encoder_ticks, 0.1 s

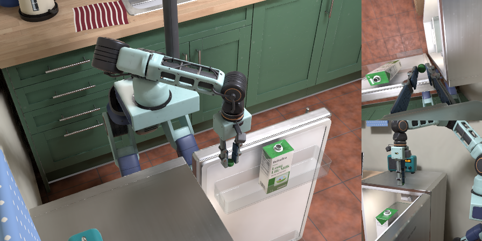R joints 46 50 88 106 -52 78 -128, 467 96 927, 1 -1 -100, 7 -100 1, 26. Torso joints 253. Camera 1305 -393 1987, -68 27 -68, 40 92 -4
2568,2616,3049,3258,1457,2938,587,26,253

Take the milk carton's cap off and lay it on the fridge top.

2651,2617,3049,3254,1454,2942,596,15,252
